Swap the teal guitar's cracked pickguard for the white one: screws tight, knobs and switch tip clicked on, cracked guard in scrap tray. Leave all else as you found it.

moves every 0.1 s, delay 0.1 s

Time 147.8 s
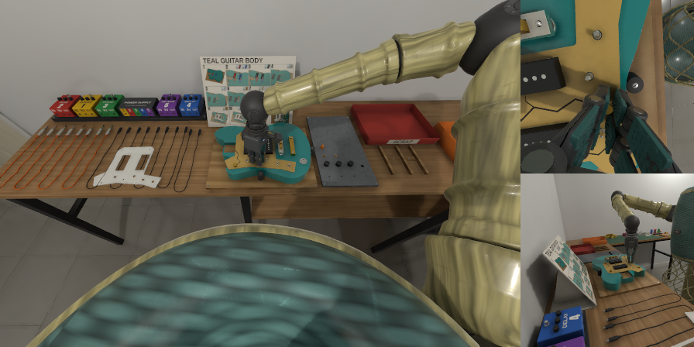C554 R498638368499600500456500410008e608533349 E507555

R503488500500502500500
R515478499500511500500e517489488
R529473498499523500500e530484479
R545480496499535500500e541483471
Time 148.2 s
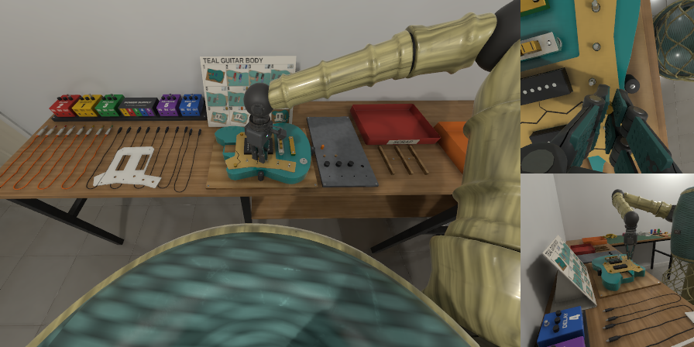C554 R503631367499600500446500416008e612530346 E507555

R556491496500543500500e546488466
R561497497500547500500e548492463
R562499497499548499500e547493461
R561500496499548499500e544496460
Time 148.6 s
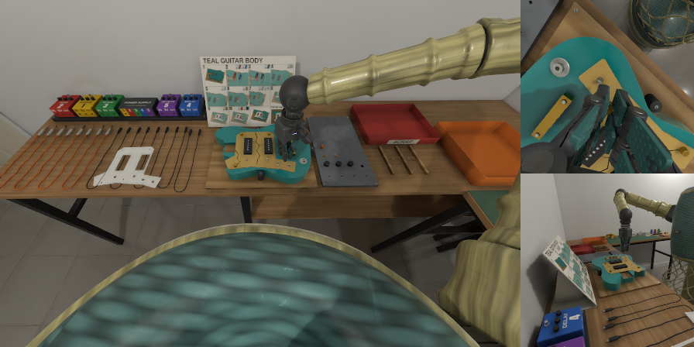C554 R528627366499600500406499467008e631525332 E507555

R562500496500549499500e543499457
R562500496500549499500e541501456
R562500496499548499500e540503454
R562500497499548499500e536506454
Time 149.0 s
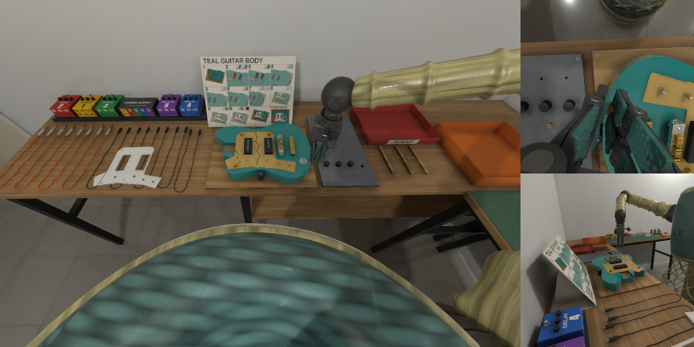C554 R555627364499600500408499540008e651524313 E507555

R562500497500549499500e534508452
R562500496500549499500e532509451
R561502496500547499500e528513454
R555509497499543499500e523516462
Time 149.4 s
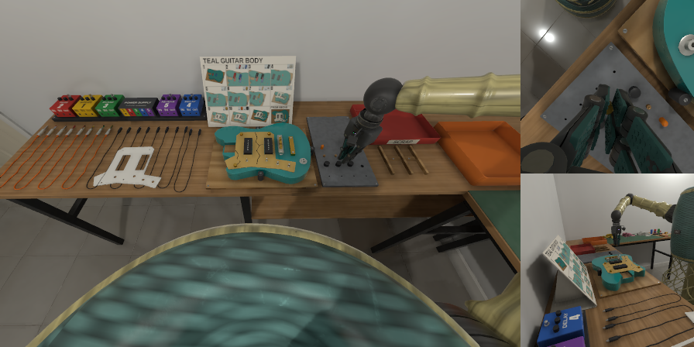C554 R582627363498600500459499591008e667528291 E507555

R547516498499537499500e518518471
R534525499500527499500e511517484
R522531499500517499500e506514495
R511532500500509499500e502511503
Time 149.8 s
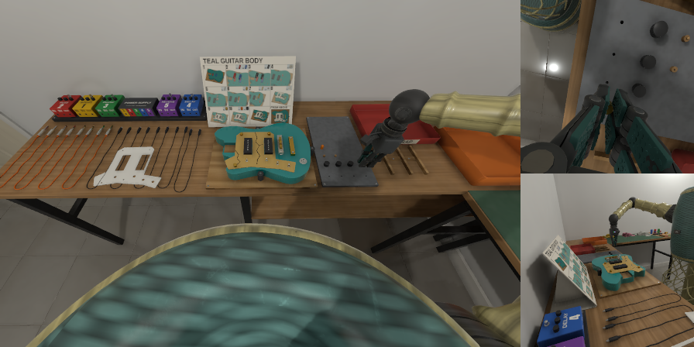C554 R600636362498600500508500600008e675536277 E507555

R504528501500504499500e500508507
R502517500
R500506500
hold
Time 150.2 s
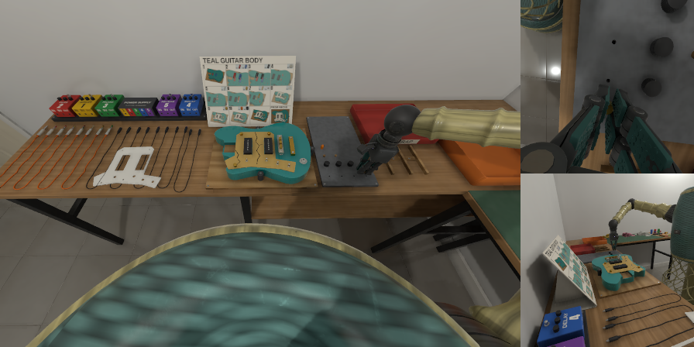C554 R603646362499600499514501599008e676540279 E507555

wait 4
R499499500
hold
R499499500
hold
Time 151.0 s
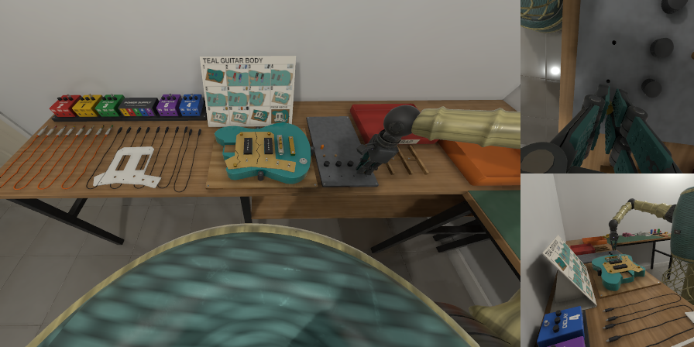C554 R603646362499600499514501599008e676540279 E507555

hold
R507502499
R514504498
R514506498
R511507499
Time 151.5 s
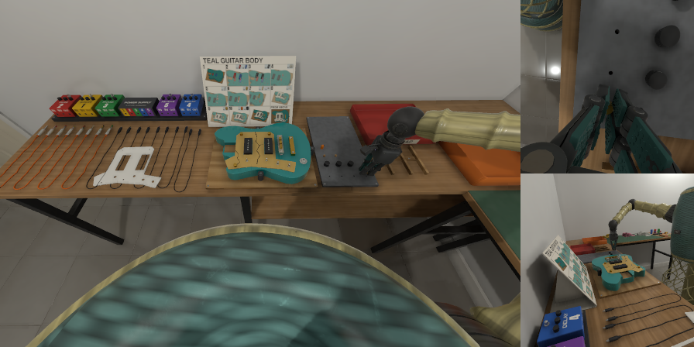C554 R607647362499600500514501599008e677541277 E507555

R505507500
R501506500
R499506500
R499507500
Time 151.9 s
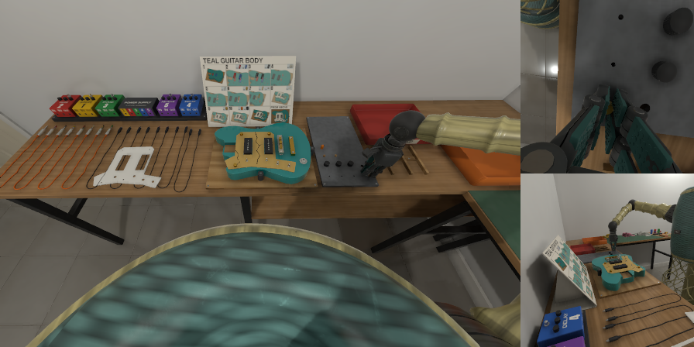C554 R609650361499600499514501599008e678542276 E507555

hold
hold
hold
R499500500500500500510
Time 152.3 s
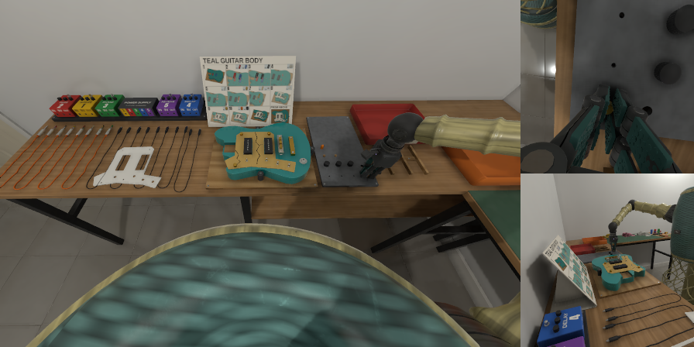C554 R609652361499600499514501599008e677543277 E507555

R499500500500500500509
hold
hold
R500496499
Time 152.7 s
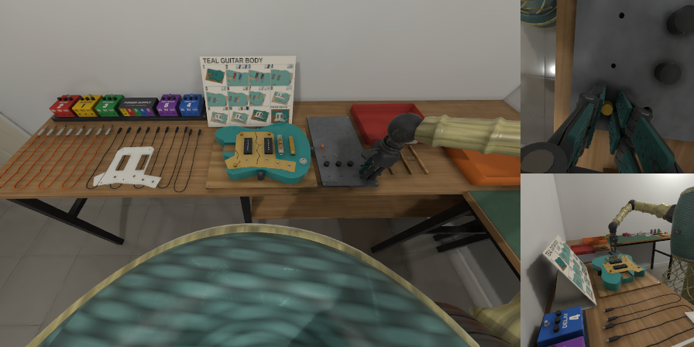C554 R609652361499600499514501599017e677543277 E507555

R500490500
R499479500e502498492
R497465500500501500500e503495488
R490457500500506500500e499488493
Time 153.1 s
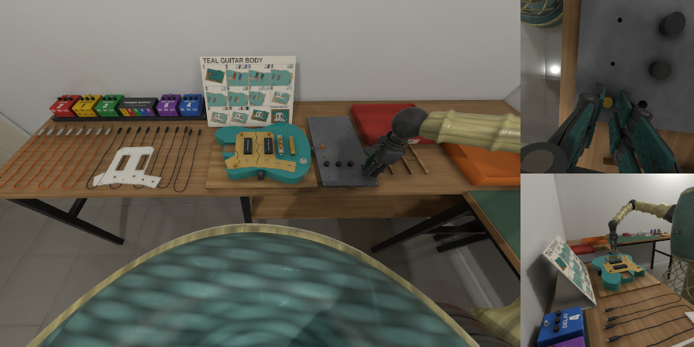C554 R609645361499600500514500599017e678542275 E507555

R479457500500512500500
R465466501500520500500
R452478502500528500500
R443490502499533500500e473471541
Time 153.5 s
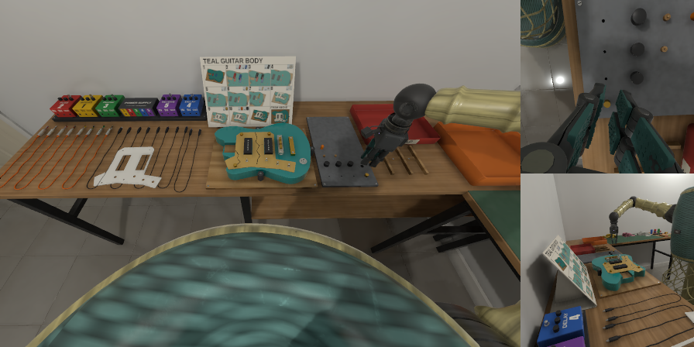C554 R597629362499600500537500593017e675534275 E507555

R439496502499536500500e469473546
R438500501500537500500e464473547
R438500501500537500500e460473547
R438500502500537501500e456475546
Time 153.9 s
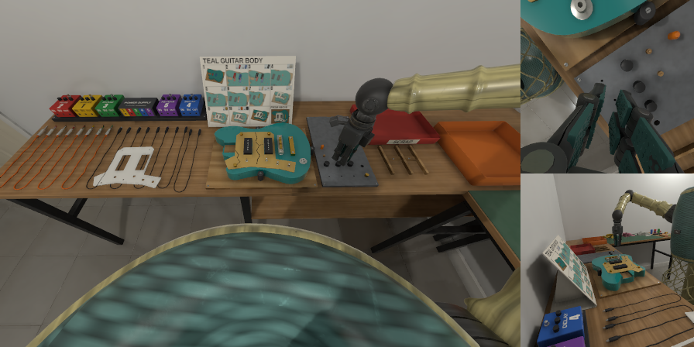C554 R571627362500600500580500560017e661521295 E507555

R437500502501537501500e452476544
R437501501500538501500e448477542
R437500502500538501500e445478539
R438500502500537501500e442479535
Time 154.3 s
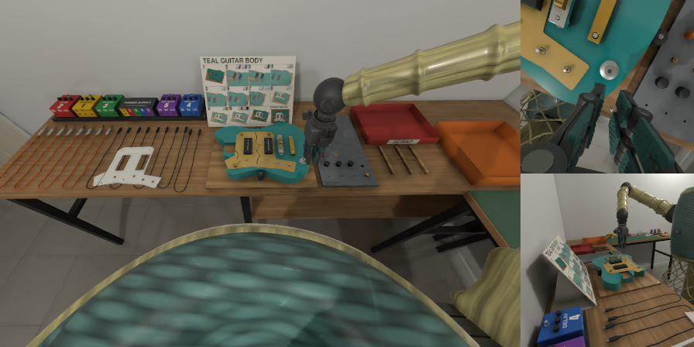C554 R544627363500600499600500506017e639509315 E507555

R438500502501537501500e440480532
R438500502501537501500e437481528
R438500502500537501500e435482524
R437500502500537501500e433484519
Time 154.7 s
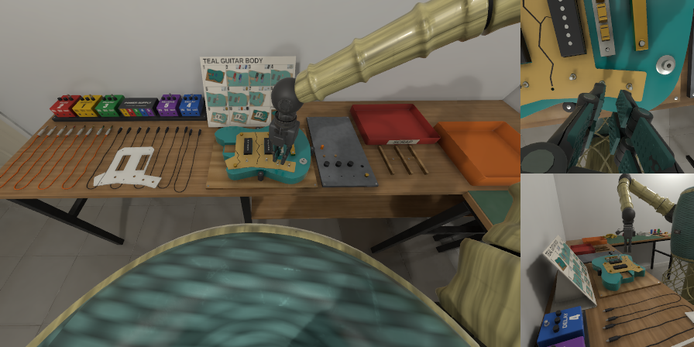C554 R517627363501600500588499452017e612500329 E507555

R437500503501537501500e432484514
R440502502501536501500e433487511
R444504502500533501500e437490508
R454510502500527501500e445496506
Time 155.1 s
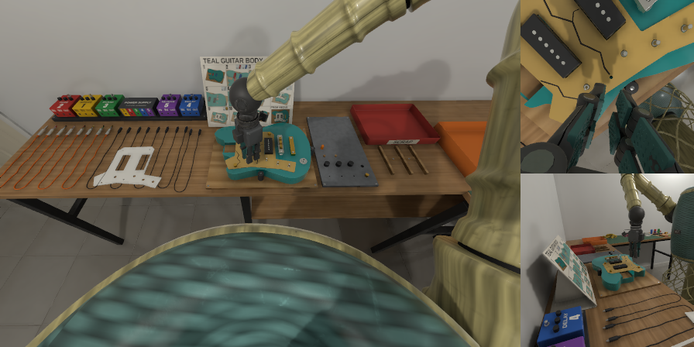C554 R490628364501600499549499413017e582493336 E507555

R466518502501520501500e456503507
R480518501501512501500
R493510501500505501500
hold
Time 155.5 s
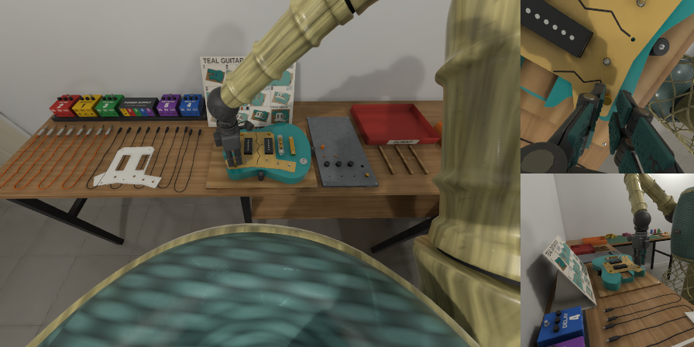C554 R477634364500600500525499403017e562493339 E507555

hold
R500500500
hold
hold
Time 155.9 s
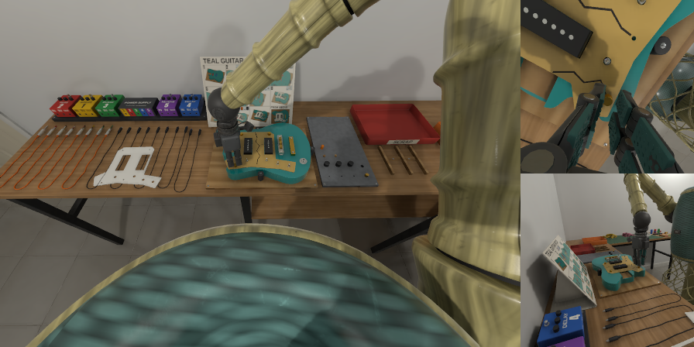C554 R477634365500600499525500403017e561494339 E507555

hold
hold
R500500500
hold
R501500500
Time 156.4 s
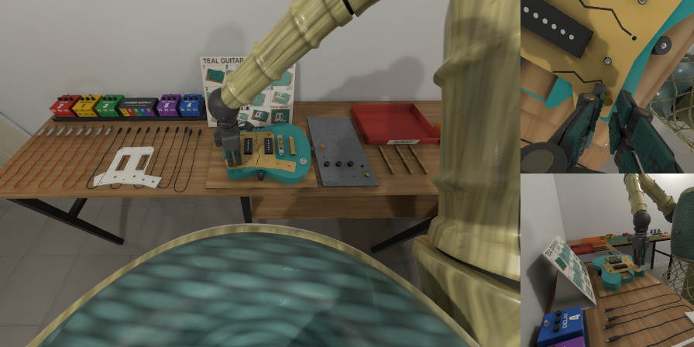C554 R477634365500600499525500403017e561494339 E507555

hold
hold
R499505499
R500509499
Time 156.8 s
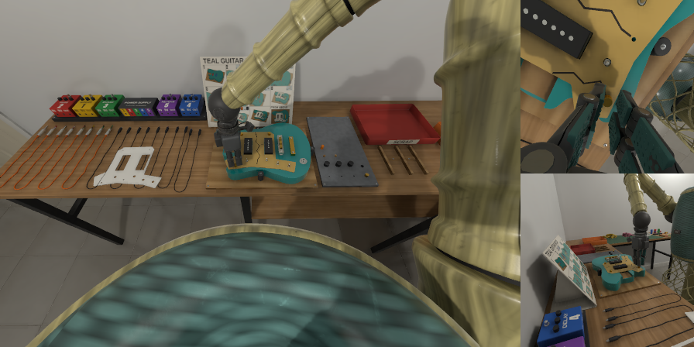C554 R478635365500600499525500403017e561494339 E507555

R500511499
R500510500
R500507500
R500503500501500500483
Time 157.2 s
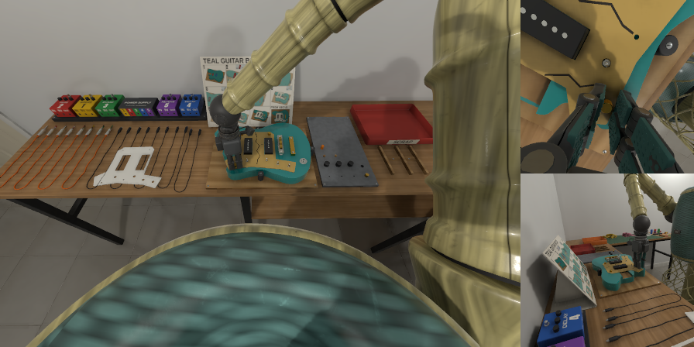C554 R478639364500600499525499403017e559495340 E507555

hold
hold
hold
R500499499499496500500e506504503
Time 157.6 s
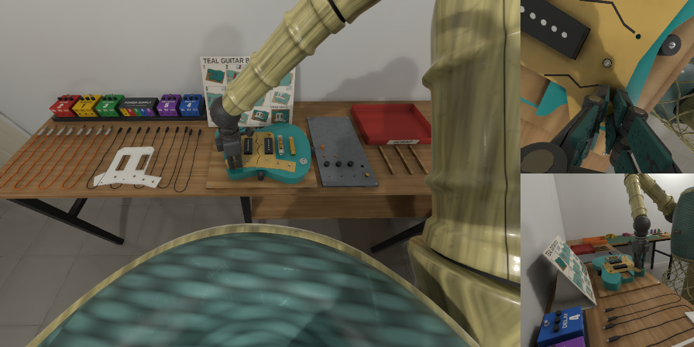C554 R478640364500600500525500403008e558495340 E507555

R500499499499476500500e517514510
R500499499500454500500e526522514
R500499499500444500500e529527516
R500499499500444500500e527527515
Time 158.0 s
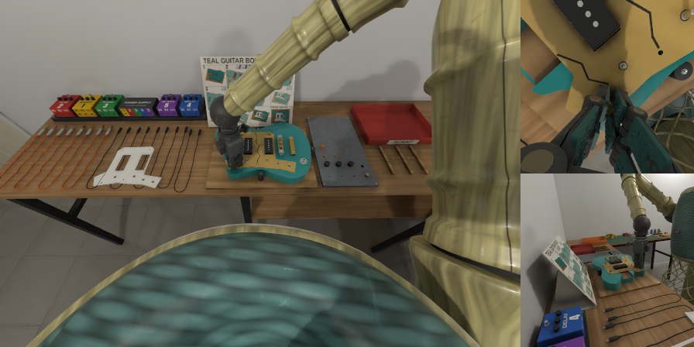C554 R478640364500600500565500424008e564500343 E507555

R500499499499445500500
R500499499499446500500e521524511
R500499499500447500500e521525510
R500499499500447500500
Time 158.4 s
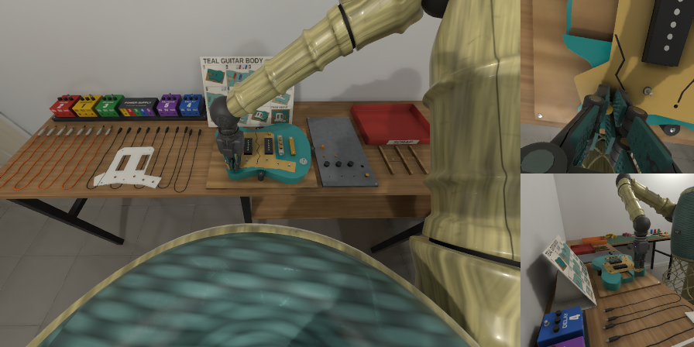C554 R478640364500600500600500497008e574511349 E507555

R500499499499447500500e515521508
R500499499499447500500e516522508
R500499499500447500500e514520506
R500499499500448500500e512519505
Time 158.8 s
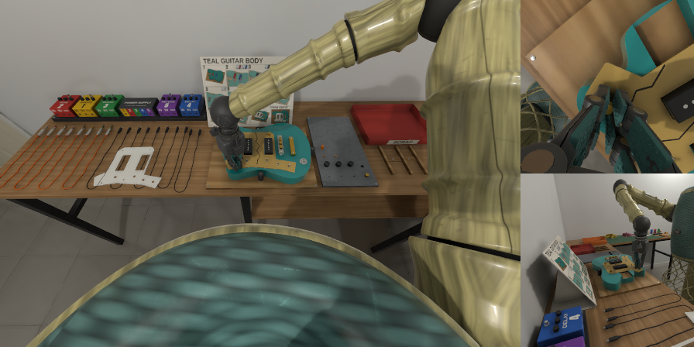C554 R478640364500600500571500570008e581520352 E507555

R500499499500448500500
R500499499500448500500e509515504
R500499499500449500500e509518505
R500499499500450500500e507515504
